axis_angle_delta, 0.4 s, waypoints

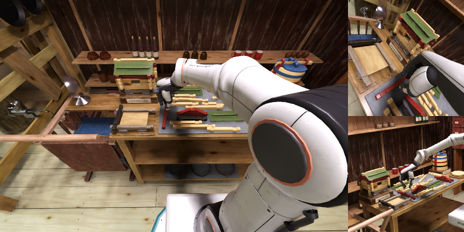R 578 197 107, -1 3 -100, 88 47 0, 25, tips 21 44 177, 34 90 179, 9 90 178, -14 57 94, -30 56 84. Base. Camera 20 156 634, 67 -1 -74, -1 -100 0

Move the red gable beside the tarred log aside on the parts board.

position: 0.6 -12.9 0.2; rotation: -0.04 0.01 -1.00 28.2; gripper: 2.5; thumb: 0.0 0.0 0.0; index: 0.0 0.0 0.0; middle: 0.0 0.0 0.0; ring: 0.0 0.0 0.0; little: 0.1 0.0 0.0
base: 0.0 0.0 0.0
